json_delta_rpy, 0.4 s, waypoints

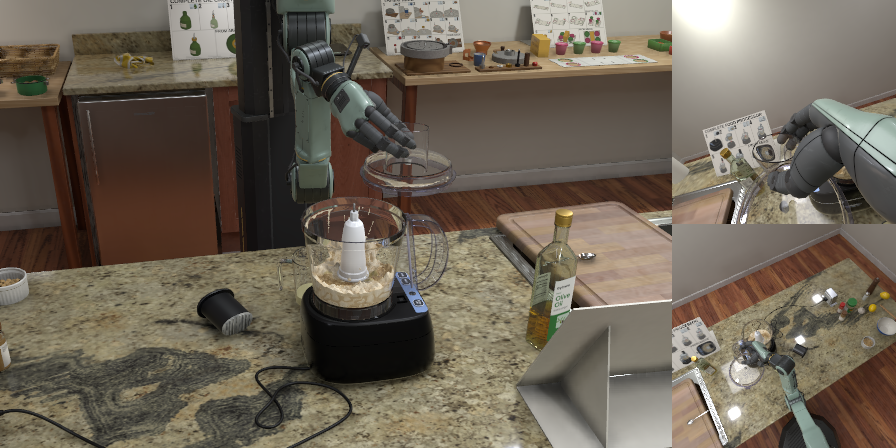R 677 -62 388, 47 67 -57, 82 -57 0, 49, tips 19 22 149, 30 90 150, 9 91 150, -13 51 67. Base. Camera 1835 -788 873, -80 40 -44, 44 90 1

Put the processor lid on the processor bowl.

{"arm": {"position": {"x": 44.5, "y": -97.9, "z": 65.5}, "rotation": {"roll": -0.1, "pitch": 0.2, "yaw": -24.9}, "grip": 0.30, "thumb": {"thumb_x": 4.2, "thumb_y": 32.9, "thumb_z": -8.9}, "index": {"index_x": -1.7, "index_y": -16.0, "index_z": -3.0}, "middle": {"middle_x": -0.5, "middle_y": -17.3, "middle_z": -4.9}, "ring": {"ring_x": 0.0, "ring_y": 0.0, "ring_z": -0.1}}}
